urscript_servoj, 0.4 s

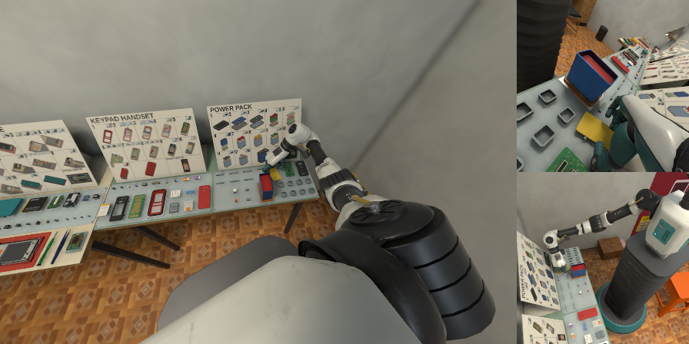R joints 27 33 47 -116 91 72, 445 -339 825, -3 0 -100, 12 99 0, 30, tips 15 16 107, 16 78 108, 6 44 74, -10 40 66, -22 39 59. Torso joints 414. Base. Head -29 54. Camera 58 -40 1506, 50 -28 -82, -48 -88 0
servoj([0.4686, 0.5746, 0.8133, -2.0162, 1.5956, 1.2626])
rq_move(176)
set_thumb([0.015, 0.016, 0.107])
set_index([0.016, 0.078, 0.108])
set_middle([0.006, 0.044, 0.074])
set_ring([-0.010, 0.040, 0.066])
set_little([-0.022, 0.039, 0.059])
set_torso([0.414])
set_base([0.000, 0.000, 0.0000])
set_head([-0.5002, 0.9500])

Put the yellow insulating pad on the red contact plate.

servoj([0.4697, 0.5660, 0.7829, -2.0239, 1.5768, 1.2389])
rq_move(175)
set_index([0.016, 0.077, 0.108])
set_little([-0.021, 0.039, 0.059])
set_base([0.000, 0.000, 0.0005])
set_head([-0.4975, 0.9507])
